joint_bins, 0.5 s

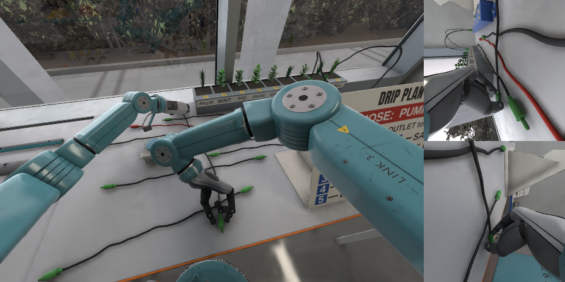R joints 102 -11 -115 81 127 -111 161, 294 -21 12, -70 -9 -71, 9 -100 4, 10, tips 13 30 124, 15 65 125, 7 44 74. L joints 68 26 -51 68 70 -41 -78, 733 135 12, 71 3 -70, -9 100 -4, 10, tips 13 -29 124, 15 -64 126, 6 -44 74. Torso joints 195. Base. Head 0 50. Camera 194 0 444, 64 0 -76, 0 -100 0

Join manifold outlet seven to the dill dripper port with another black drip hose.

128 128 128 128 128 128 128 1 128 131 128 128 124 128 128 128 128 128 128 128 128 128 128 128 0 128 125 127 129 132 127 128 128 128 128 128 128 128 128 128
